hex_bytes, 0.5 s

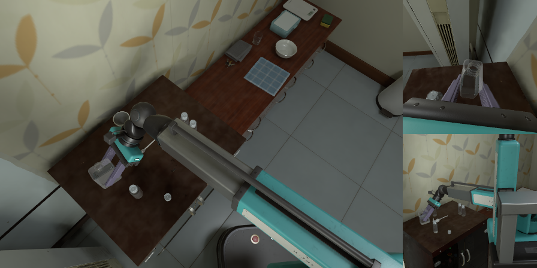R -267 801 203, -52 70 -49, -61 10 79, 46. Camera 896, 6 91 41, 100 -6 0

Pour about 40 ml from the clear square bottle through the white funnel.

7E995E76A6838BBC12AEC
